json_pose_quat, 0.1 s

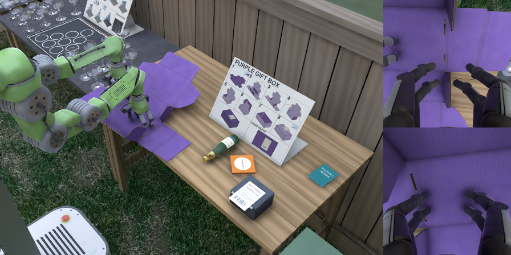R 557 -57 796, 1 0 -100, 0 100 0, 69, tips 19 -43 145, 18 43 145, -18 43 145, -18 -42 145. L 589 129 851, 0 0 -100, -8 100 0, 57, tips 19 44 146, 18 -30 148, -18 -22 144, -18 21 144. Base. Camera -180 -1188 2033, 49 53 -69, 73 -68 0
{"right": {"position": [0.557, -0.057, 0.796], "rotation": [0.006, 0.002, 1.000, 0.002], "gripper": 0.069, "thumb": [0.019, -0.043, 0.145], "index": [0.018, 0.043, 0.145], "middle": [-0.018, 0.043, 0.145], "ring": [-0.018, -0.042, 0.145]}, "left": {"position": [0.589, 0.129, 0.851], "rotation": [0.001, -0.042, 0.999, -0.001], "gripper": 0.057, "thumb": [0.019, 0.044, 0.146], "index": [0.018, -0.030, 0.148], "middle": [-0.018, -0.022, 0.144], "ring": [-0.018, 0.021, 0.144]}, "base": [0.000, 0.000, 0.000]}

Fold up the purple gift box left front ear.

{"right": {"position": [0.553, -0.057, 0.778], "rotation": [0.000, 0.001, 1.000, -0.001], "gripper": 0.088, "index": [0.018, 0.062, 0.146], "ring": [-0.018, -0.051, 0.147]}, "left": {"position": [0.591, 0.129, 0.850], "rotation": [-0.001, -0.042, 0.999, -0.001], "gripper": 0.048, "index": [0.018, -0.020, 0.148], "middle": [-0.018, -0.011, 0.142], "ring": [-0.018, 0.009, 0.141]}}
